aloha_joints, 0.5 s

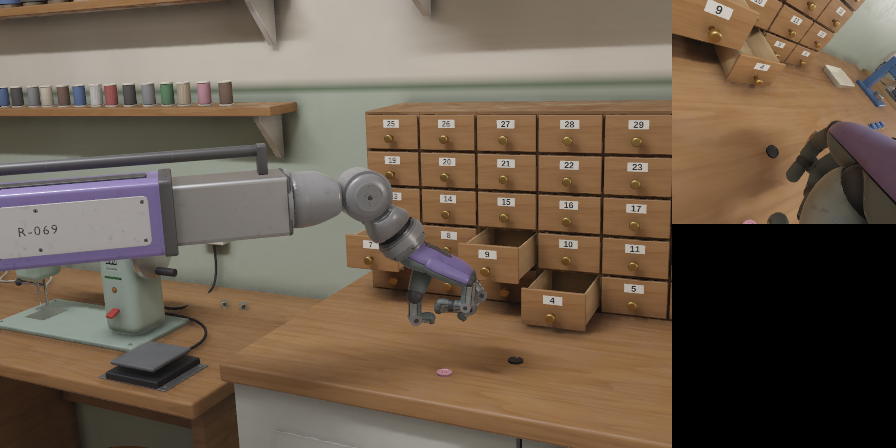R joints 4 90 123 -3 -52 6, 767 -42 69, 1 1 -100, 99 -16 1, 14, tips 17 24 103, 17 71 105, 6 36 87, -9 32 79, -18 32 70. Torso joints 653. Camera 338 -1045 474, 26 94 -23, 96 -28 -5
[0.070, 1.565, 0.123, -0.057, -0.913, 0.112, 0.15, 0.017, 0.024, 0.103, 0.017, 0.071, 0.105, 0.006, 0.036, 0.087, -0.009, 0.032, 0.079, -0.018, 0.032, 0.070, 0.653]

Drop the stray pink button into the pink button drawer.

[0.090, 1.519, 0.116, -0.065, -0.878, 0.112, 0.15, 0.017, 0.025, 0.104, 0.017, 0.070, 0.105, 0.006, 0.036, 0.087, -0.009, 0.031, 0.078, -0.018, 0.032, 0.071, 0.653]
